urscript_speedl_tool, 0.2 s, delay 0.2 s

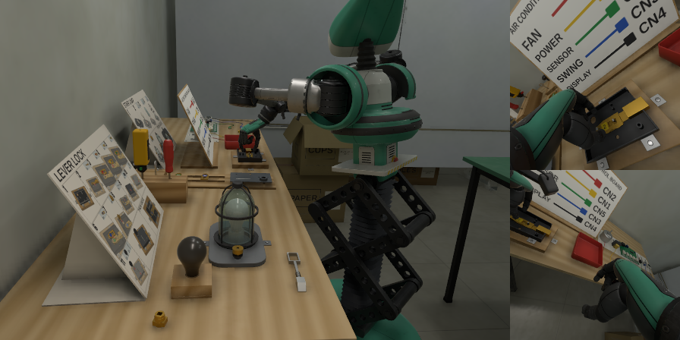R 184 329 1868, -1 100 1, -98 -1 20, 34, tips 15 13 125, 15 80 126, 6 44 74, -10 40 66, -21 39 59. L -11 425 1606, -1 100 -1, 99 1 11, 19, tips 15 -23 125, 15 -70 125, 6 -44 73, -10 -40 65, -22 -40 59. Base. Camera 488, 1 31 95, 100 -4 0

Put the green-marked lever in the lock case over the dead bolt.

speedl(in_tool([0.000, 0.000, 0.000, 0.00, 0.00, 0.00]), a=5) # right
rq_move(164) # right
set_thumb([0.000, 0.000, 0.000]) # right
set_index([0.000, 0.000, 0.000]) # right
set_middle([0.000, 0.000, 0.000]) # right
set_ring([0.000, 0.000, 0.000]) # right
set_little([0.000, 0.000, 0.000]) # right
speedl(in_tool([-0.206, -0.101, 0.008, -0.02, 0.07, 0.03]), a=5) # left
rq_move(204) # left
set_thumb([0.000, 0.000, 0.000]) # left
set_index([0.000, 0.000, 0.000]) # left
set_middle([0.000, 0.000, 0.000]) # left
set_ring([0.000, 0.000, 0.000]) # left
set_little([0.000, 0.000, 0.000]) # left
set_base([0.000, 0.000, 0.00])
